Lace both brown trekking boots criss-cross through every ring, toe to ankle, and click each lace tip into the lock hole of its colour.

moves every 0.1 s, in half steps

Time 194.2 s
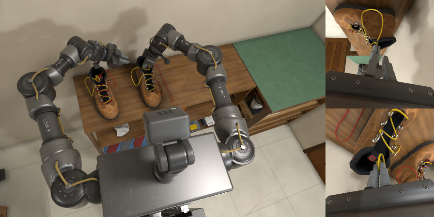C564 R500752431467594506480499402004e567674385 L479732423563570534472479594015e407676343

hold
hold
R500500500
hold
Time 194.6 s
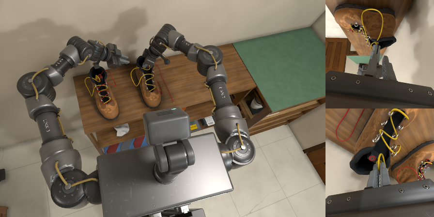C564 R500752431467594507480500402004e567674385 L479731423563570534472479594015e407676343

hold
R500502500500500500510
hold
hold
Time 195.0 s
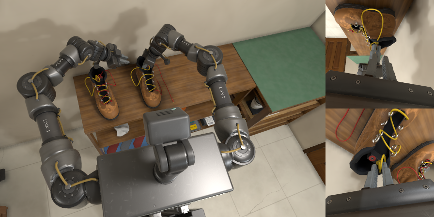C564 R500752431467594507480500402014e567674385 L479731423563570534472479594015e407676343

R500502500
R500498500
R502480499
R505460497
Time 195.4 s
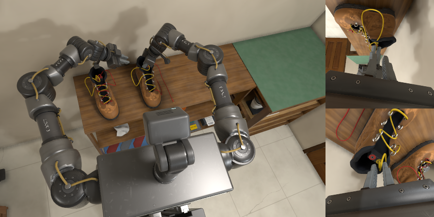C564 R501750431467594507480500402014e568673385 L479732423563570534472479594015e407676343

R505450497
R506452493502498500500 L499500494
R516462467505490503500 L491498463499500504500
R529472439508484508500 L483496428500500508500
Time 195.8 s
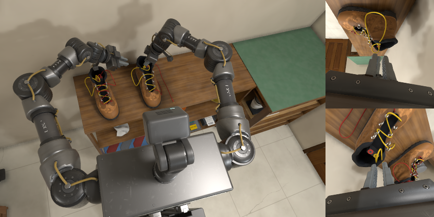C564 R503741427465593508484502401014e574668385 L477732418562571534472479594015e405676341

R536476422510480511500 L479492410500500510500
R535476416510478511500e605496493 L480492406500500510500
R535478416512478509500 L479492408500500510500e446486458
R535480418510478509500 L477496408500502510500
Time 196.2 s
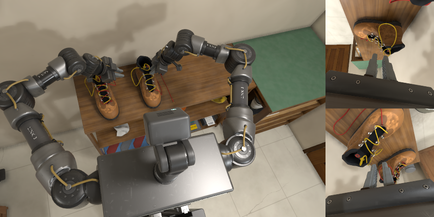C564 R511736409457590510499511401014e596667384 L473730399556575535474476594015e392675332

R532478419510478511500 L477494410498502510500
R535482418510478511500 L479496410498500510500
R535480418510480511500 L480494413500500510500
R535480418510480509500 L479494410500500510500e466478461
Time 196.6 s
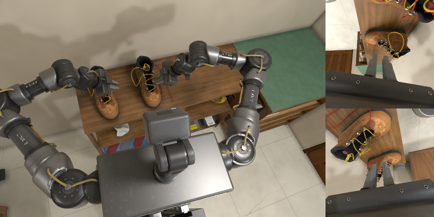C564 R518732392449585510513519403014e613668380 L468729380550579535476474594015e383672323

R535478418510478509500 L477494408498500510500e470474462
R531478425510480509500 L480496415498502510500e475478467
R520488451505486505500 L486498447e488490481
L496498484e496492493
